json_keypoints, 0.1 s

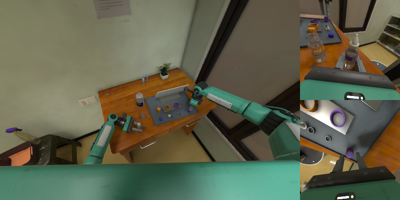R 611 -334 62, -1 0 -100, 83 -56 -1, 39. L 464 57 21, -17 -93 -33, -98 18 -1, 31. Base. Head -1 52. Camera 130 -3 776, 62 -1 -79, -2 -100 0
{"right": {"points": [612.1, -333.8, 181.8, 586.4, -317.4, 62.1, 635.1, -350.4, 61.5]}, "left": {"points": [484.1, 168.9, 60.6, 438.7, 62.0, 21.1, 488.6, 52.8, 21.5]}, "base": [0.0, 0.0, 0.000], "head": [-0.019, 0.903]}

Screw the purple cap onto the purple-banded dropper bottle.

{"right": {"points": [612.2, -332.3, 162.2, 587.5, -316.3, 42.5, 634.5, -348.2, 42.0]}, "left": {"points": [483.9, 168.5, 60.1, 441.0, 61.2, 20.4, 486.2, 52.8, 20.9]}}
